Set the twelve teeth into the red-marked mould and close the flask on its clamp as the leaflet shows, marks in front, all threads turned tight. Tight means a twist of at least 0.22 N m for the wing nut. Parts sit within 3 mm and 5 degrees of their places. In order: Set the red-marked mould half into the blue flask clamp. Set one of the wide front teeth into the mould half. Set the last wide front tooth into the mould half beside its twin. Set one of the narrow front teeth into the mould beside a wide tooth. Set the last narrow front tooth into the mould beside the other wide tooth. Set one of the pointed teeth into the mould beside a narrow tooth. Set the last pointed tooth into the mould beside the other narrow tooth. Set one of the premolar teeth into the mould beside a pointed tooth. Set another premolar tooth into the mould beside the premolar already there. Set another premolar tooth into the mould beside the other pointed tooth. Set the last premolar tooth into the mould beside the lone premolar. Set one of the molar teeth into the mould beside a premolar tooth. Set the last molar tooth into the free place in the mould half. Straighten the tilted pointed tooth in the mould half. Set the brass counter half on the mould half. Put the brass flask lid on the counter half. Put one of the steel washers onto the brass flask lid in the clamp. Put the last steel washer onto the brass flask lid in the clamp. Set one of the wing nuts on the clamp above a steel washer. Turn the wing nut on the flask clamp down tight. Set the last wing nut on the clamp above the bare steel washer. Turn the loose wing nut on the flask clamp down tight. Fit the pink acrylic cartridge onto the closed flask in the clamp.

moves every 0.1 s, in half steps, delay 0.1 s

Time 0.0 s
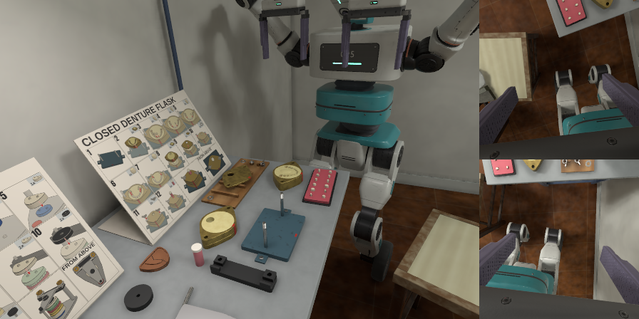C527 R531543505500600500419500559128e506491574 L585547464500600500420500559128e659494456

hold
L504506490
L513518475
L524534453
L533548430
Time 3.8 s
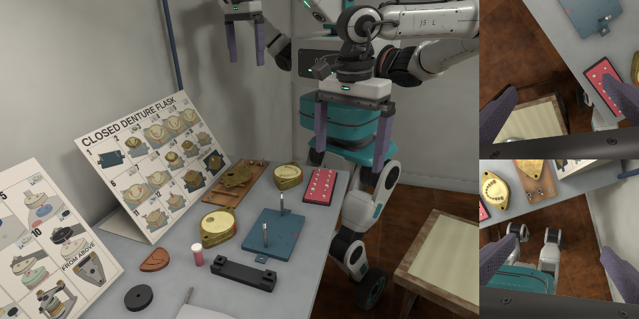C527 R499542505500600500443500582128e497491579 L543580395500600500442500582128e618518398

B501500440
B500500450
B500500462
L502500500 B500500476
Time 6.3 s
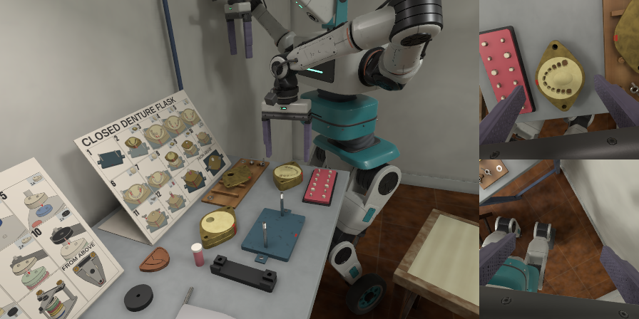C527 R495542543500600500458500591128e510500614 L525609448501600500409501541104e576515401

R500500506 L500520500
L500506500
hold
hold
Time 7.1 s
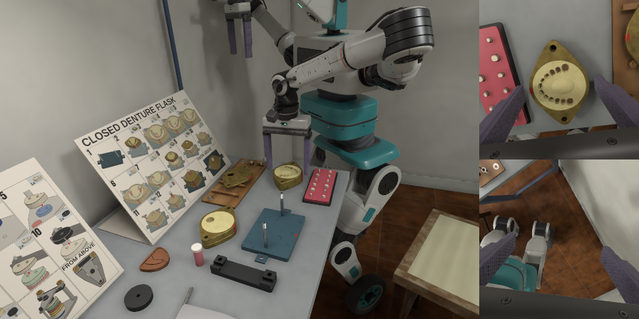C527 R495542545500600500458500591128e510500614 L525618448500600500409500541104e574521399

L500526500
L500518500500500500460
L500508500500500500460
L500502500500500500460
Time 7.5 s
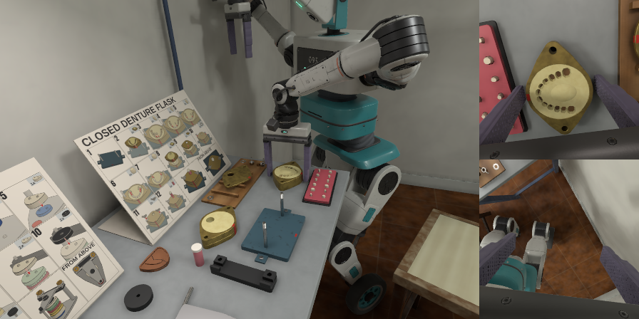C527 R495542545500600500458500591128e510500614 L525622448500600500409500540094e573523399

L500500500500500500460
L500498500500500500490
L500484500500500500490
L500464498500500500490
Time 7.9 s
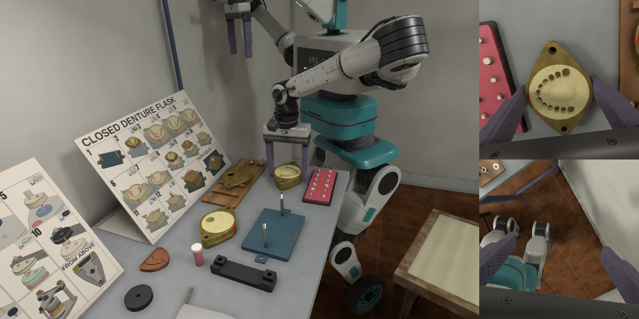C527 R495543545500600500458500591128e510500614 L525621448500600500409500540092e573523399

L496438490
L493418476
L486416449e546480492
R500500500 L480426423500502500500e549490490
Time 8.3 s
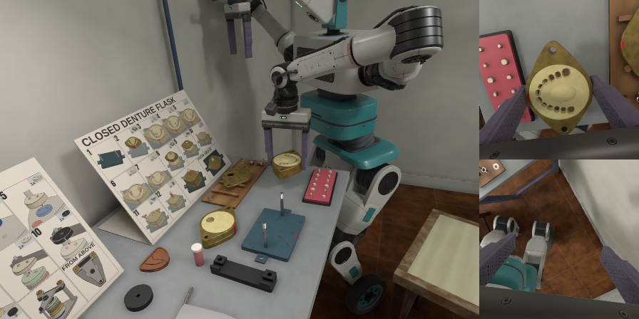C527 R495542545500600500458500591128e510500614 L523604439500600500409500541092e581519398

L475448405e539504488
L473468397e529512487
L471484390e519514489
L471494388e508516490
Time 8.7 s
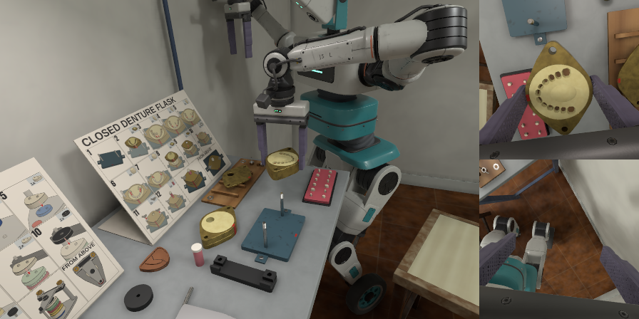C527 R495542545500600500458500591128e510500614 L516598416500600501409500541092e588521395

L471498390e498516494
L471500392498502502500e490512498
L473502403
L478504417
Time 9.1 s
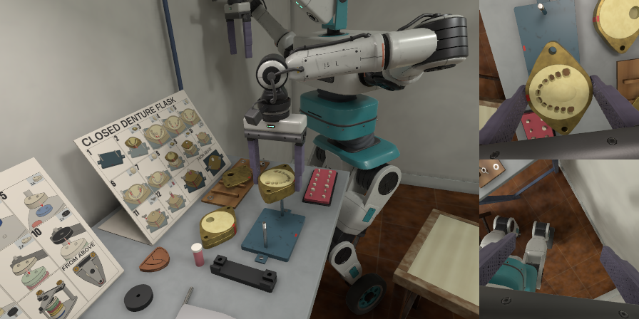C527 R495542544500600500458500591128e510500614 L511598394500600501409500542092e586524394

L485506441
L490506463
L493502484
hold
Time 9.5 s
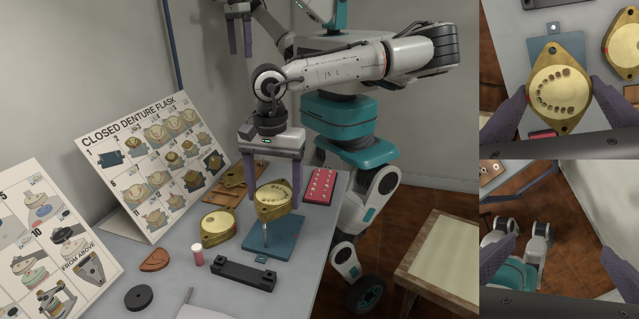C527 R495542544500600500458500591128e510500614 L509600386500600500409500542092e584526394

hold
hold
hold
L500504500
L500512500
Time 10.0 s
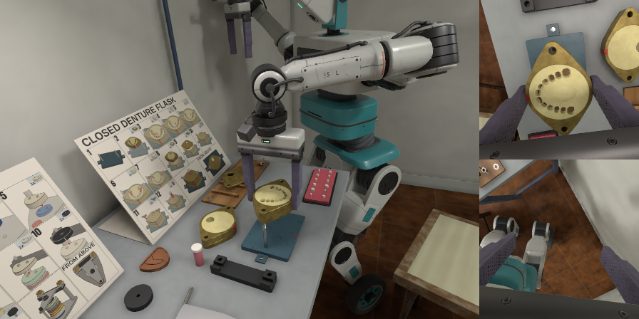C527 R495542545500600500458500591128e510500614 L509600386500600500409500542092e584527394

L500516500500498500500e498514496
L500512502e500518494
Le500510496
L500500500
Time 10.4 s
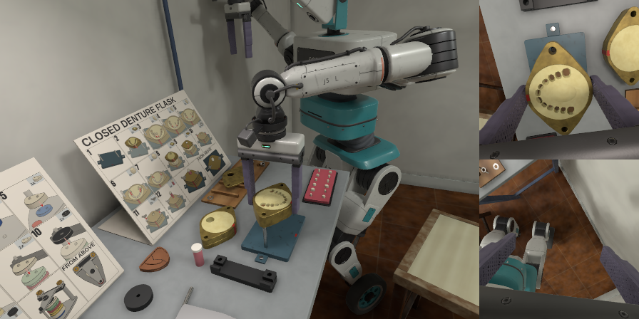C527 R495542544500600500458500591128e510500614 L509604387500600500409500541092e584529393

L500496500498500500500
hold
L500498500
L500510500
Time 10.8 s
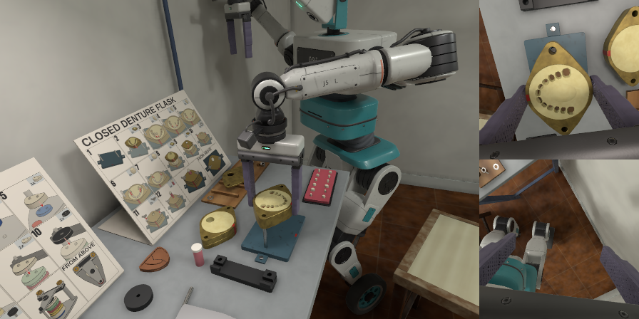C527 R495542545500600500458500591128e510500614 L509604387500600500409500541092e583529393

L500524500
L500534500
L502538498
L500538498
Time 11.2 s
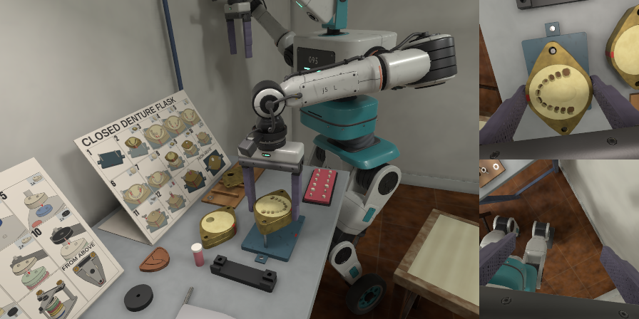C527 R495542545500600500458500591128e510500614 L509611387500600500409500542092e583532392

L500536498
L500530500
L500520500
L500512500
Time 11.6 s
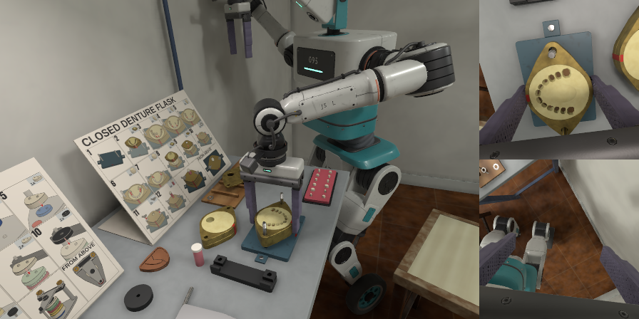C527 R495542545500600500458500591128e510500614 L509618387500600499409500542092e582535392

L500506500
L500502500
hold
hold
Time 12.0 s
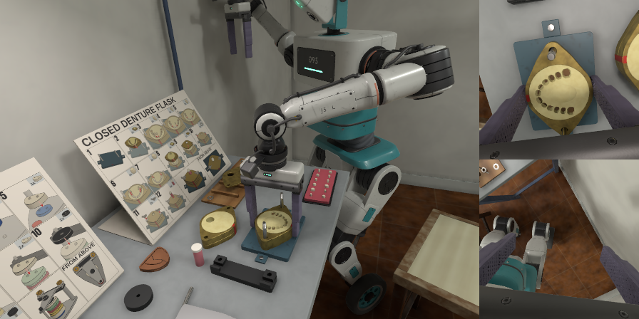C527 R495542545500600500458500591128e510500614 L509619387500600499409500542092e582536392

L500498500
hold
hold
hold
L500496500
hold
hold
hold
L500500500500500500512
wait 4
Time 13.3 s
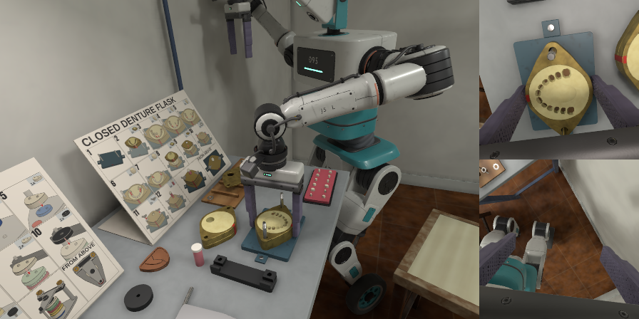C527 R495542545500600500458500591128e510500614 L509619387500600499409500542104e582536392

hold
L500496500
L502484500
L502464500500500500460
L504434504500500500460
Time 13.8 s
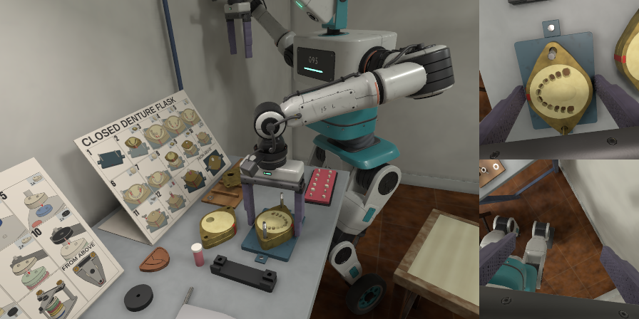C527 R495542545500600500458500591128e510500614 L509615387500600499409500542104e583534392

L513416515502500498460
L536426542506498498460e536470500
L557448567508498496460
L572474582508498494460
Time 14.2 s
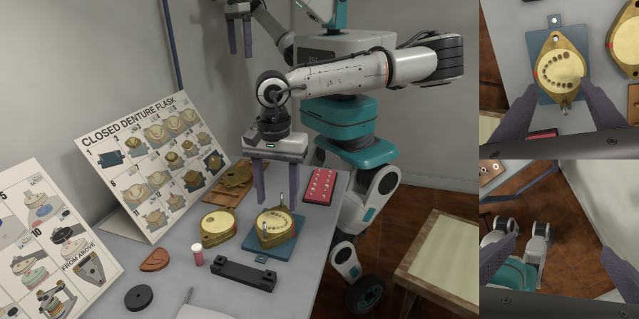C527 R495543545500600500458500591128e510500614 L514601393500600502409499541064e591529391

L580494590510498494463
L584502594512498495500
L583500596512498495500e556512495
L583500596512498495500e550510498
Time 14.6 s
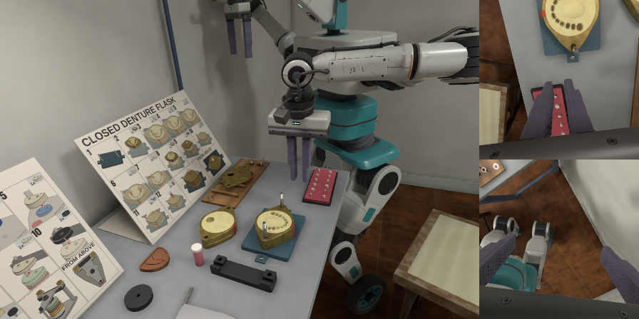C527 R495542545500600500458500591128e510500614 L532598413503600509408500540017e604532389

L581504596512496493500
L578518590512496493500
L566536577510498494500
L544562552508500496500
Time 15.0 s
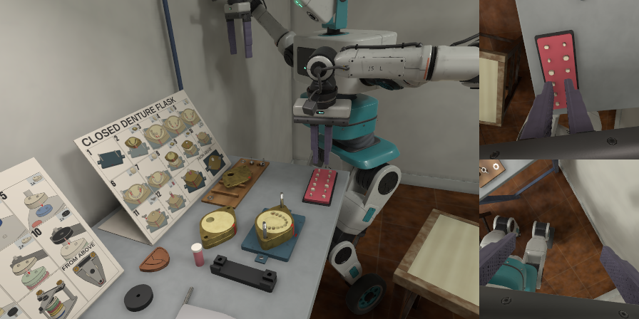C527 R495542545500600500458500591128e510500614 L551602434507598517407500537017e613536389

L521578525
L508566508
L502542502
L500520500
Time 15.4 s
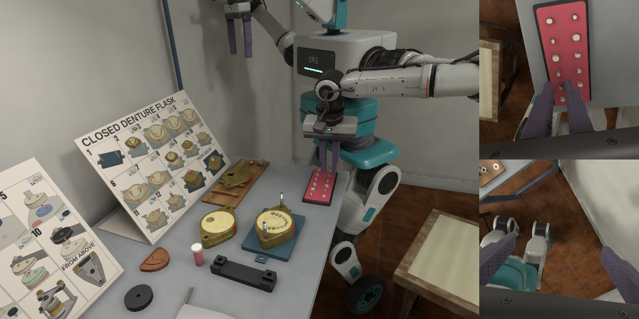C527 R495542545500600500458500591128e510500614 L554615437508598519407500538017e613540388

hold
hold
L500500500
L498510500
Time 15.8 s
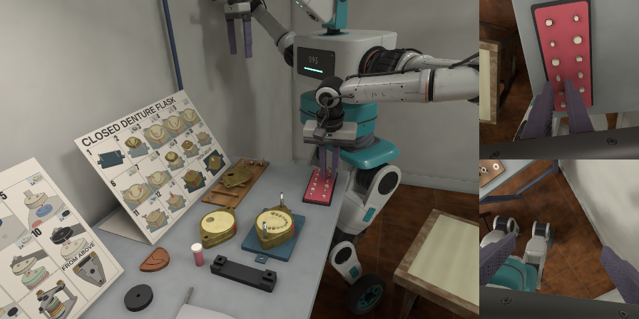C527 R495542545500600500458500591128e510500614 L553617437508598519407500538017e613541388

L498518498500500500483e496496500
L498514498
hold
hold
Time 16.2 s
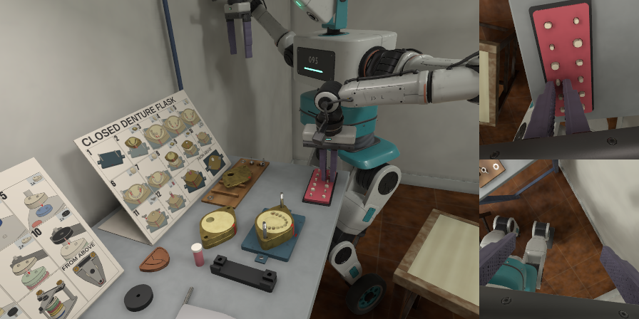C527 R495542545500600500458500591128e510500614 L553619437508598519407500538005e613540388

hold
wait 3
L500484498
L496466494
L479454471500506500500
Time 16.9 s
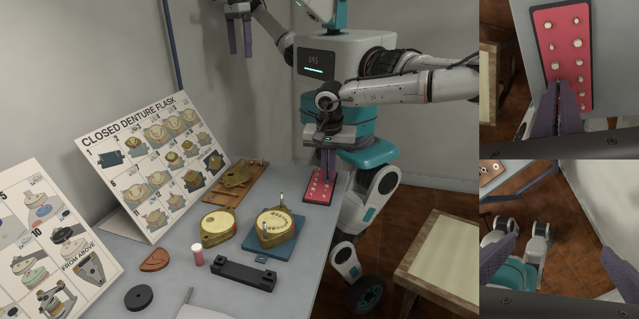C527 R495542545500600500458500591128e510500614 L553616437508598519407500538005e613540388

L461452444500512500500
L444462419500516500500
L435476405500520500500e454476502
L429488398500522500500e440474503
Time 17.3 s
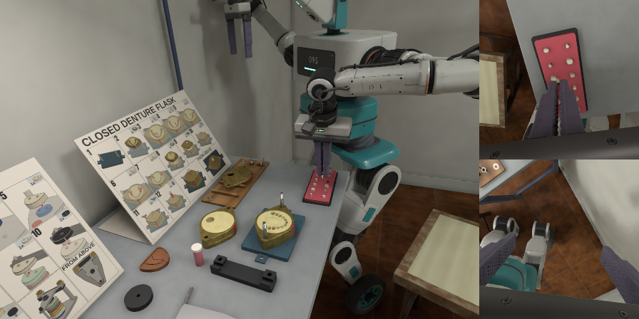C527 R495542545500600500458500591128e510500614 L543608423510598519411500546005e607536389

L427496394498522500500
L429502394496522502500
L431504397496522502500
L435506405498520502500
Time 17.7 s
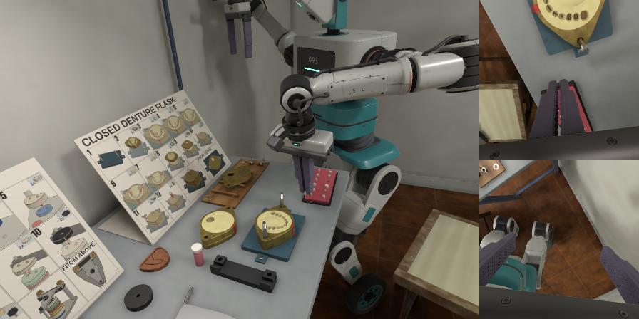C527 R495542545500600500458500591128e510500614 L526607398513598517422500562005e591533390

L442510417498516500500e425504516
L459516442496512502500e445504513
L478518467e470508507
L493514486498502500500e488504503
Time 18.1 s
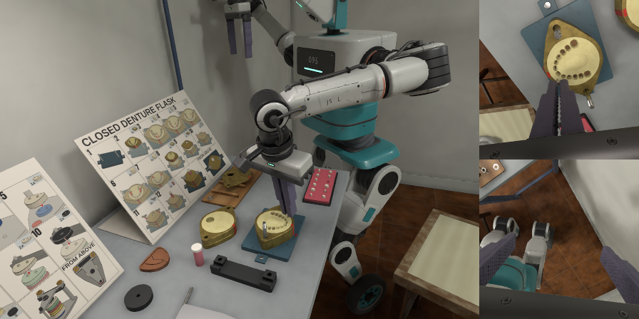C527 R495542545500600500458500591128e510500614 L516609385514598515428500569005e579535393

hold
hold
hold
L500504498
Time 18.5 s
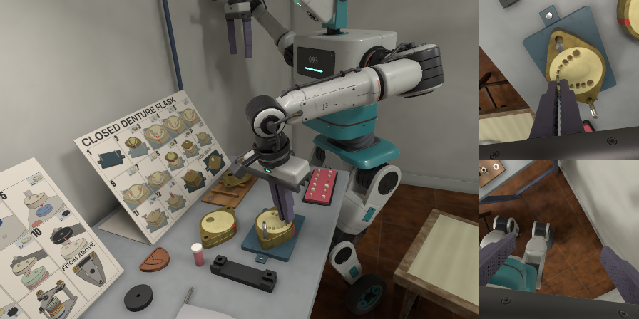C527 R495542545500600500458500591128e510500614 L516610384515598515428500569005e578535393

L498510500
L498512500
L500510500
hold
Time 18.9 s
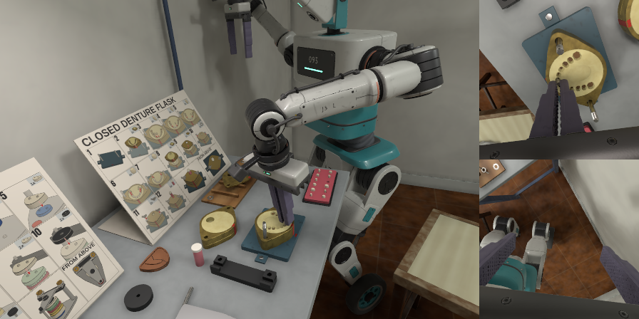C527 R495542545500600500458500591128e510500614 L516612384515598515428500569005e578536393

hold
hold
L502502500500500500510
L502502500500500500508
hold
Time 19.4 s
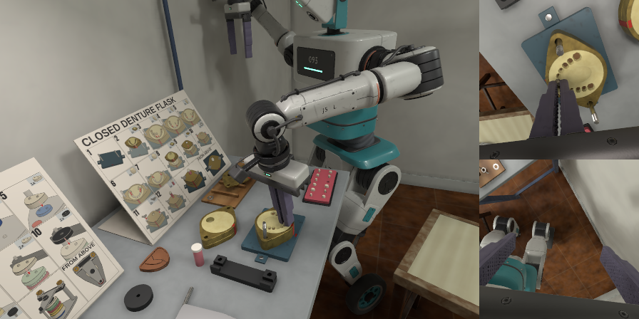C527 R495542545500600500458500591128e510500614 L516612384514598515428500569005e578536393

hold
hold
hold
L500494504
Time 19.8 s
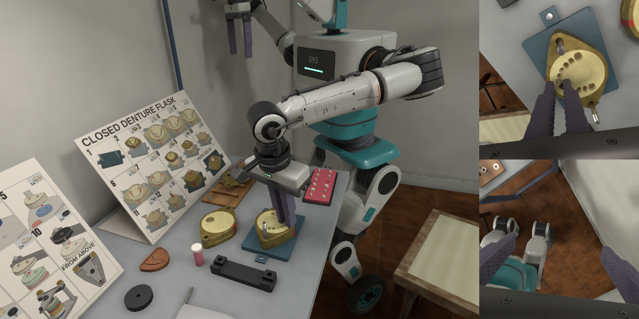C527 R495542545500600500458500591128e510500614 L516613384514598515428500569013e578536393

L505484514500498500500
L518482535502494498504
L533488564502490498500
L542492586504486496500
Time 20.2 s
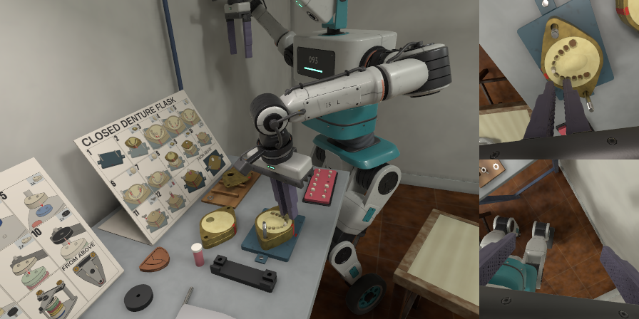C527 R495542545500600500458500591128e510500614 L520610392514598516425500566013e584534391

L549494600506484496500e553494491
L553496607506484496500e550496492
L555498607506482496500e546500494
L553500609508482496500e538502496
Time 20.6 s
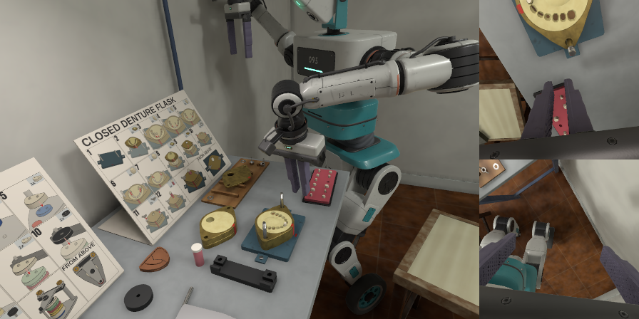C527 R495542545500600500458500591128e510500614 L533609418514597522416500555017e596533389

L553500609508482494500e530502497
L553502609508482494500
L553506609508482496500
L549512600506484496500
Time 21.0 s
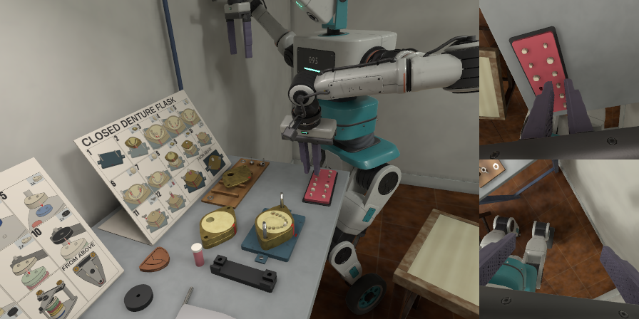C527 R495542545500600500458500591128e510500614 L545610441514595528410500543017e602534389

L542520588506486498500
L531526566506490498500
L516528535504494498500e496506498
L505522512e494502500
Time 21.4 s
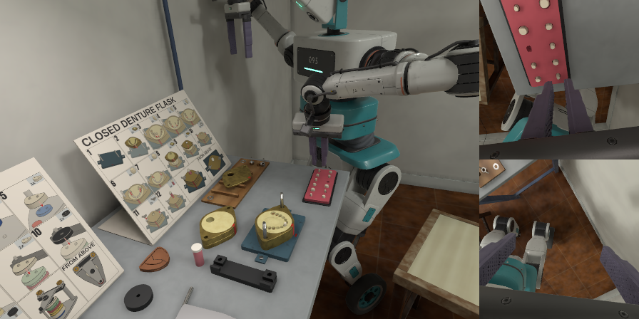C527 R495542545500600500458500591128e510500614 L550615453513594531407500538017e601536389

L502512502e498500500
L500502500502500500500
L498500500
hold
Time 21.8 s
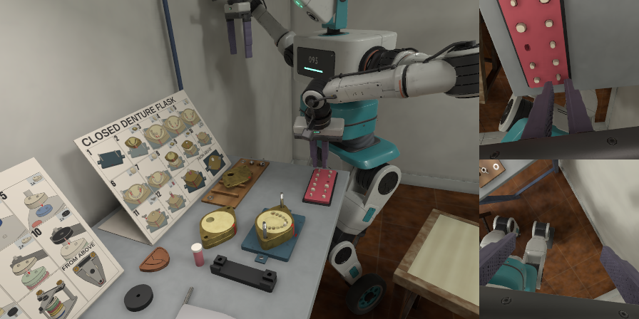C527 R495542545500600500458500591128e510500614 L551616453513594532407500537017e601536389

L500504500
L500510500
L498514500
L498512500
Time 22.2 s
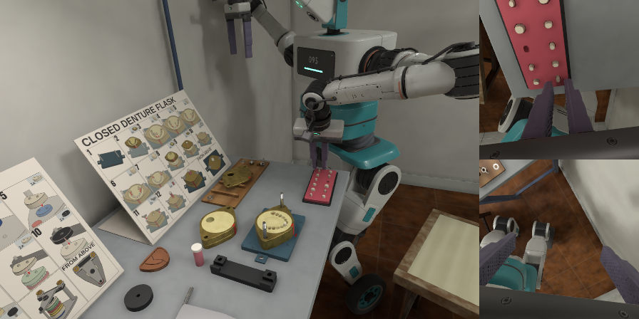C527 R495542545500600500458500591128e510500614 L550618453513594532407500537017e601537388

L500508500
hold
hold
L500500500500500500483
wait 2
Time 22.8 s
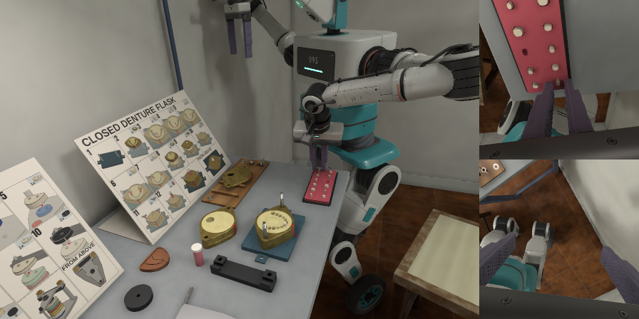C527 R495542545500600500458500591128e510500614 L550619453513594532407500537017e600537388

hold
hold
hold
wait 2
L500482500
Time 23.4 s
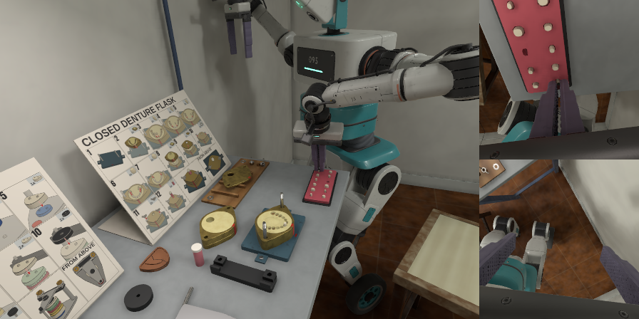C527 R495542545500600500458500591128e510500614 L550619453513594532407500537005e600537388

L496462496
L489444477500498500500
L476432455500494500500
L462438426500490500500
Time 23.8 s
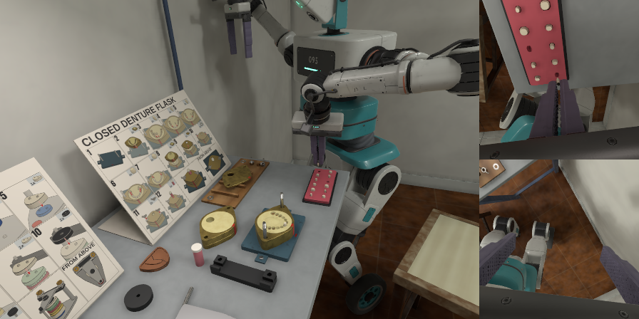C527 R495542545500600500458500591128e510500614 L548607448512594532406500535005e604535389

L451454404500488500500e508492502
L445474391500488498500e494490502
L441486387498488500500e480494501
L441496385498486500500e472496501
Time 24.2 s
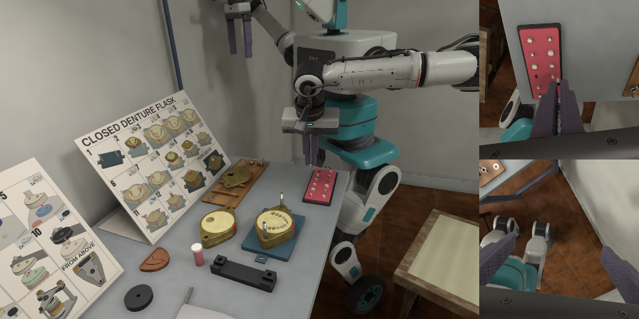C527 R495542545500600500458500591128e510500614 L534600422508594534403500525005e604534389

L441504385498486500500e460494502
L441510385496486500500e450496504
L441516387496486500500e442498507
L447526397498488500500
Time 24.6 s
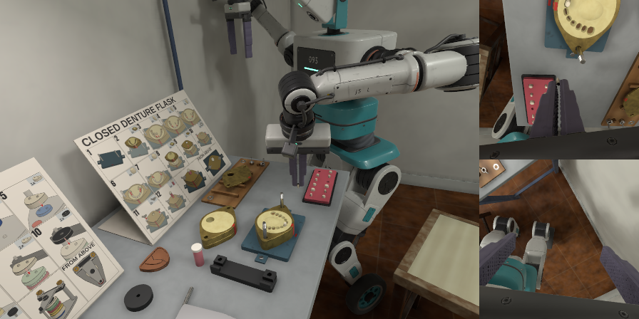C527 R495542545500600500458500591128e510500614 L523601400506594535401500516005e593533390

L456536414498490500500
L471540445496492502500
L485538475
L496524492
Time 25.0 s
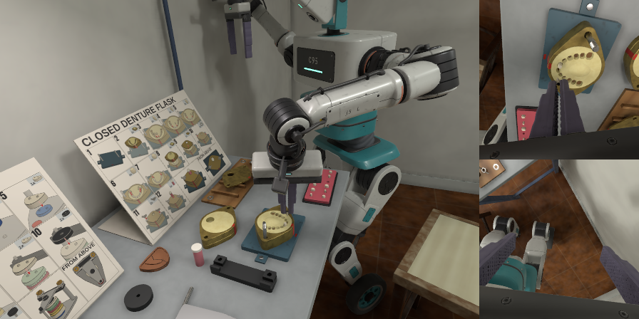C527 R495542545500600500458500591128e510500614 L516609387503594535400500510005e584537391

hold
hold
hold
L498506500
L498510500
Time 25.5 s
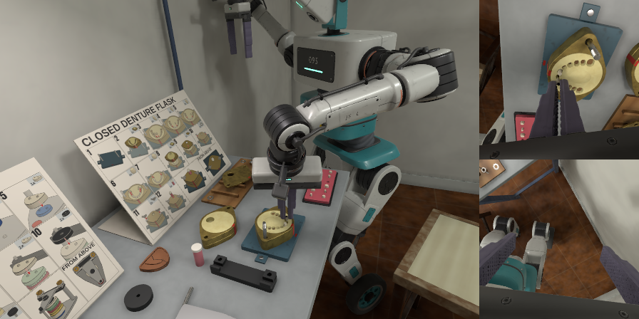C527 R495542545500600500458500591128e510500614 L516610387503594534400500510005e584537391

L498512500
L498510500
L500506500
hold
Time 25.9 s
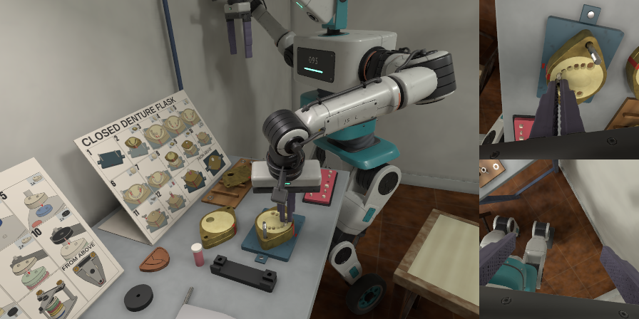C527 R495542545500600500458500591128e510500614 L516612387503594534401500510005e583538391

hold
L500500500500500500510
L500500500500500500508
hold
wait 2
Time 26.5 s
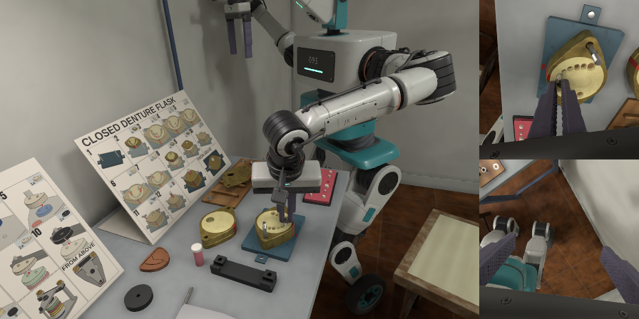C527 R495542545500600500458500591128e510500614 L516612387503594534401500510013e583538391

hold
L504496506498502500500
L511486517496504500500
L522482535490508502504
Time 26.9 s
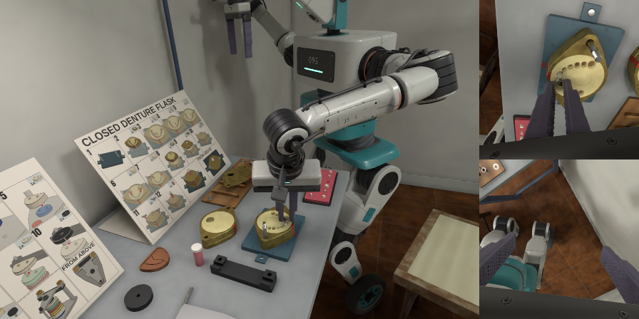C527 R495542545500600500458500591128e510500614 L517610390504595531401500512013e585537391

L539488560482514503500
L550494579478518503500e570482493
L558500589476520505500e562484497
L559506595476522505500
